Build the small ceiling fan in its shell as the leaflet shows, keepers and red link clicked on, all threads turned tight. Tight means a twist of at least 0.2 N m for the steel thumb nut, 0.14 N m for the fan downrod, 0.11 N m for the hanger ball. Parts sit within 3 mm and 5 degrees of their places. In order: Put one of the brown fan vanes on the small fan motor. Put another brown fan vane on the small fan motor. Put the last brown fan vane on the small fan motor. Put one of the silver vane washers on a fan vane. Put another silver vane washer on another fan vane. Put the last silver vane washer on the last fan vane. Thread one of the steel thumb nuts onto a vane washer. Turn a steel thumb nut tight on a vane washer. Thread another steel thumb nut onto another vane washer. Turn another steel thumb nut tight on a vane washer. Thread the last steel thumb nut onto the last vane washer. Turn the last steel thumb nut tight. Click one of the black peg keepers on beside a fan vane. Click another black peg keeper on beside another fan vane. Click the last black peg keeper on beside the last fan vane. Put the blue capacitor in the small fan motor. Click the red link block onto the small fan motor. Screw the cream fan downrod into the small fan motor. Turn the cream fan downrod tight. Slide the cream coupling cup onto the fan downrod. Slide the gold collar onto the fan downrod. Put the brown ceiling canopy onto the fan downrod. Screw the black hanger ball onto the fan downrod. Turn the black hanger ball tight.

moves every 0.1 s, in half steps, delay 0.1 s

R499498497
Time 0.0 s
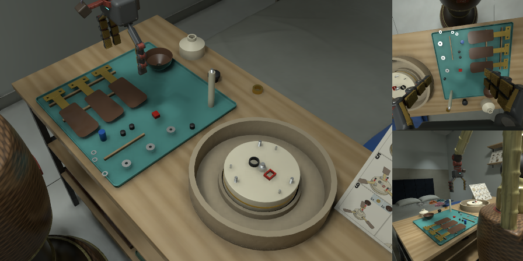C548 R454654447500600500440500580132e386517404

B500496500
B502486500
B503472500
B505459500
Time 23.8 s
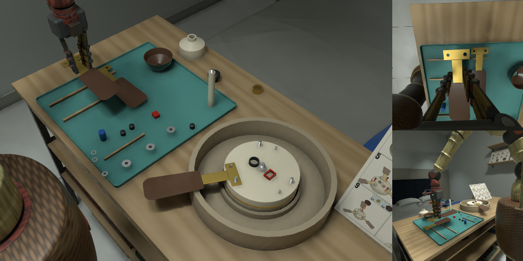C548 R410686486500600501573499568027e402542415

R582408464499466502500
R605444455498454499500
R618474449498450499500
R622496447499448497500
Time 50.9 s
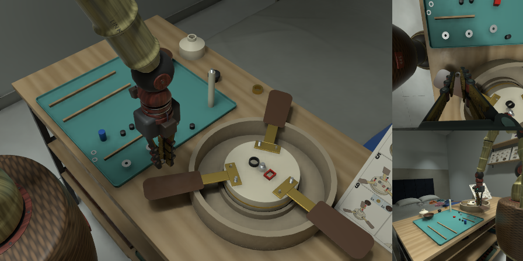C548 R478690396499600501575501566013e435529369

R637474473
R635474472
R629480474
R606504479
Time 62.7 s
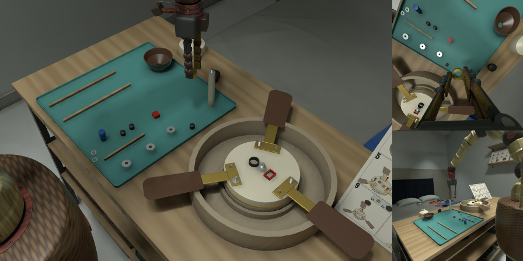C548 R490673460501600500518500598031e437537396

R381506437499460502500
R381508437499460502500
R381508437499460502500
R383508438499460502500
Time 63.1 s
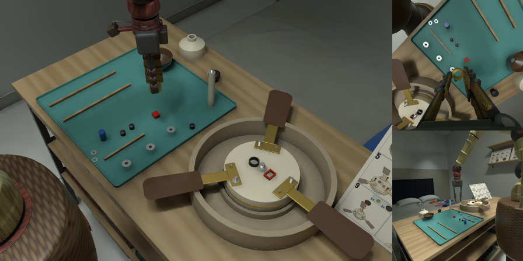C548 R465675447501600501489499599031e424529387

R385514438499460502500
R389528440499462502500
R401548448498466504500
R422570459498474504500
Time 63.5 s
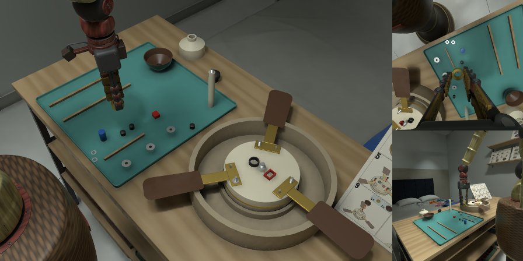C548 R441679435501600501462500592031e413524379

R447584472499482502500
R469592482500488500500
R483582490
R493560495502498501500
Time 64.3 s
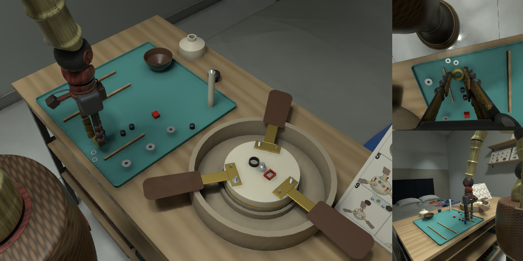C548 R428705428500600500447500585031e415537394

hold
hold
hold
R502496501
hold
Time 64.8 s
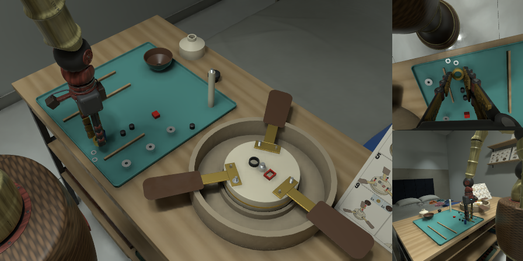C548 R428705428500600500448500585031e415537394

hold
R501498498
hold
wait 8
R487498485
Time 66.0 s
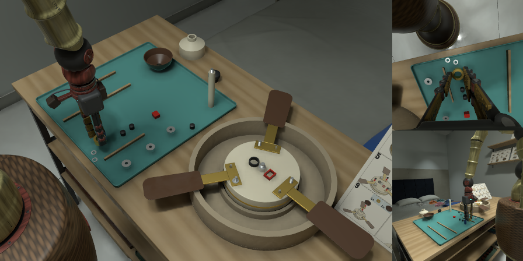C548 R429705429500600500448500585031e415537395

R476500476
R473504473
R479510478
R489516486
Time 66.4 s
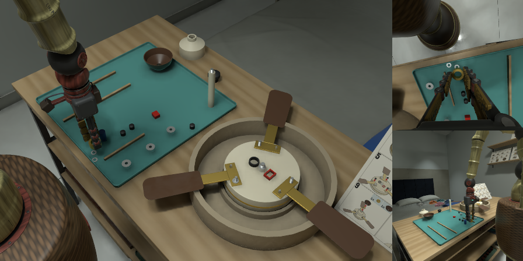C548 R425706426500600500448500585031e413537394

R496518494
R501518498
R501516498
R499512497
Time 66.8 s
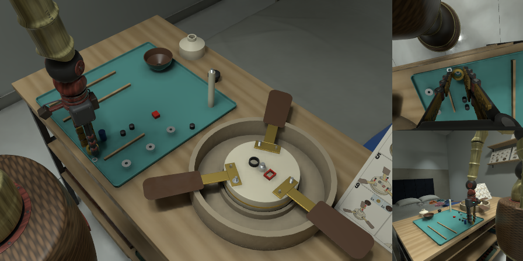C548 R423710424500600500448500585031e414540397

R499510497
R499506497
hold
hold
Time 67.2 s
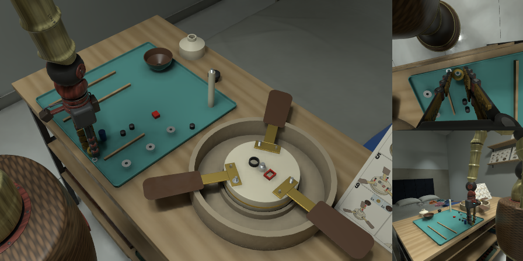C548 R423712424500600500448500585031e414541398

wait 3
R492500508500498500500
R482498521500494500500
R474496530500490500500
R469496535500488500500
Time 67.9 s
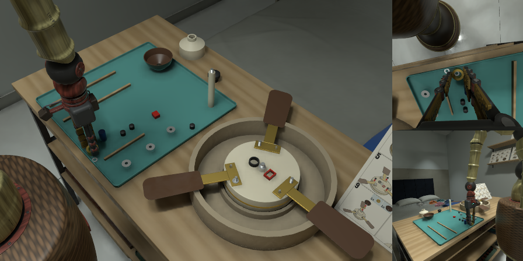C548 R422712426500600500446500584031e413541399

R469496535502488501500
R469496535502490501500
R471496535502490501500
R471496535500490500500
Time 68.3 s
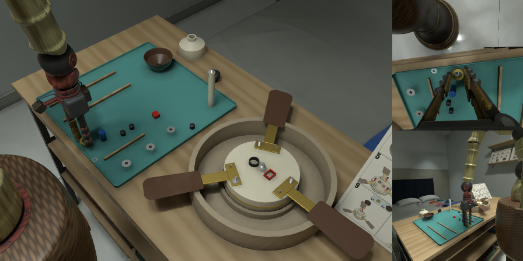C548 R416712434500600500440500580031e408542402

R473496532499490502500
R478498525501492503500
R487496514
R497496503502498501500
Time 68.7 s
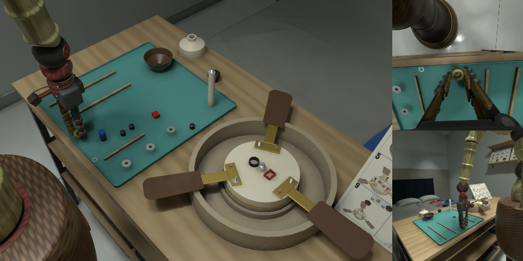C548 R411712441500600500434500575031e405544406

hold
hold
R509492504
R517490510
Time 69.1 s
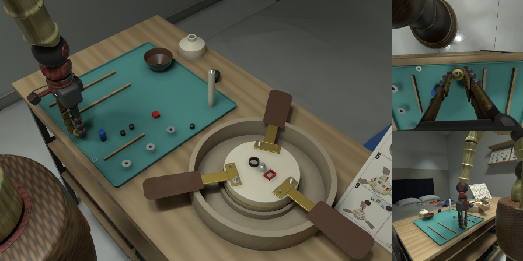C548 R410712442500600500434500575031e405544406

R527492518
R531498520
R522504514
R509508504
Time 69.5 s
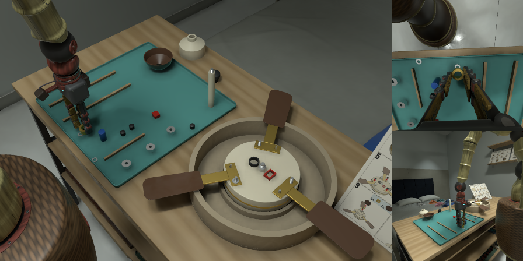C548 R415711445499600500434499575031e408544406

R501506498501500498500
hold
hold
hold
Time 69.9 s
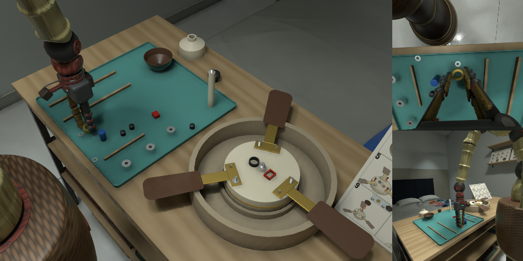C548 R416712446500600500434500575031e408545407

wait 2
R499500497
R495498496
R491498492
R484496486
R482496481
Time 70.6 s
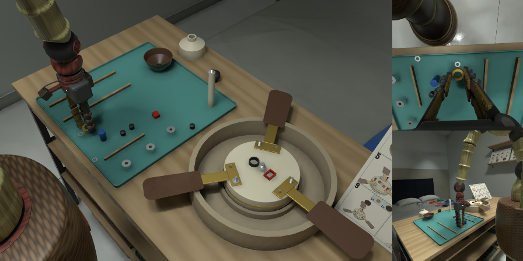C548 R416712446500600500434500575031e408545407

R484498482
R486498483
R487498485
R488498488
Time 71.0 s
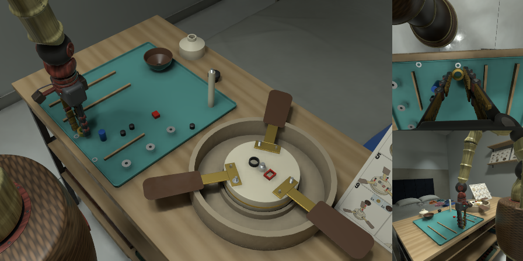C548 R413712443500600500434500575031e406544406

R491498492
R494496493
hold
R498494495
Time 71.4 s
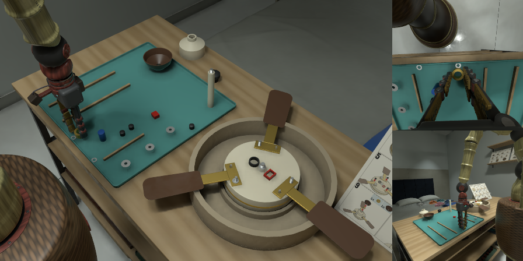C548 R411712442500600500434500575031e405544406

R498492495
R498488495
R496486494
R494486493
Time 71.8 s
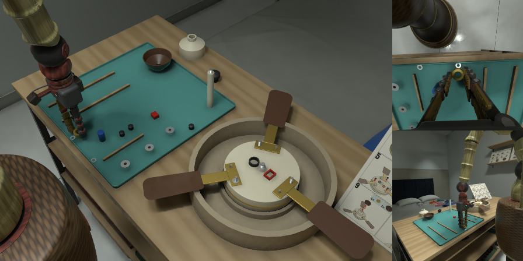C548 R411711441500600500434500575031e405543405

R491488490
R491492490
R491496490
R491498490
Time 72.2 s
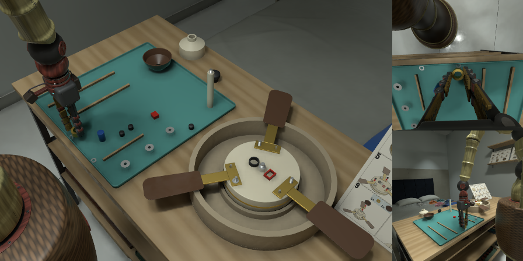C548 R409709440500600501434500575031e404541403

R493500490
hold
R501496498
R501492498
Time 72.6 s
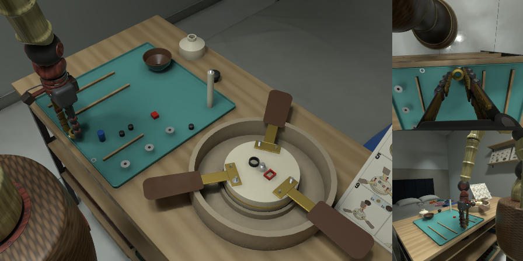C548 R408709439500600500434500575031e403541403

R502488501
R505484502
R508482506
hold
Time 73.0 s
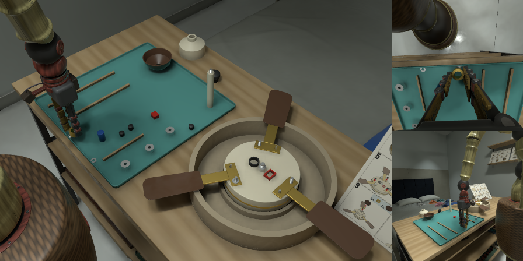C548 R409707440500600500434500575031e403540402

hold
hold
hold
hold
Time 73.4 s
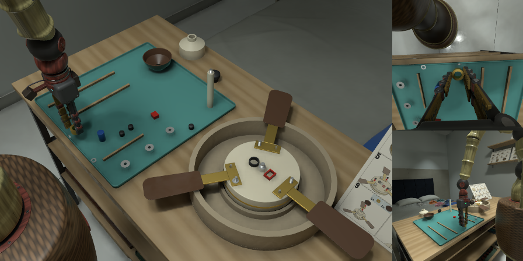C548 R410706440500600500434500575031e404539401

hold
hold
R501496498
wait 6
R506476492
R517460481500498500500
R546460455500496500500
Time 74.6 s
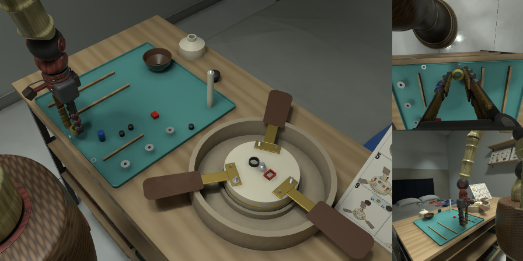C548 R410705440500600500434500575031e404539400

R573480429500492500500
R583500421500492500500
R577516429499492497500
R550534450
